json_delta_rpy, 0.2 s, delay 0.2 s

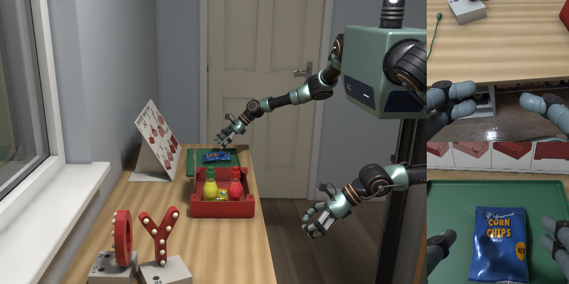R 502 -620 840, 71 5 -71, 6 -100 -1, 97, tips 0 -58 145, 12 57 147, -12 56 146. L 332 220 878, 75 -12 -65, -19 -98 -4, 44, tips 0 31 129, 12 -30 130, -12 -30 131. Base. Camera 661 1237 1485, -7 -94 -32, -100 7 1

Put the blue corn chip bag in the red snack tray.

{"right": {"position": {"x": 0.6, "y": 0.1, "z": -6.4}, "rotation": {"roll": 0.1, "pitch": 0.0, "yaw": -1.5}, "grip": 0.78}}
